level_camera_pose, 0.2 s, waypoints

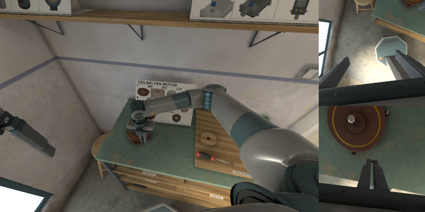R -90 642 362, 1 100 0, 100 -1 -10, 8. L -358 315 123, 0 100 0, 96 0 29, 128. Base. Camera 1591, 0 70 71, 100 0 0
R477661341501600500600499490008 L410579281500600500596500529128 B500500500

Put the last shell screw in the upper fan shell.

R464664342500600501599500486000
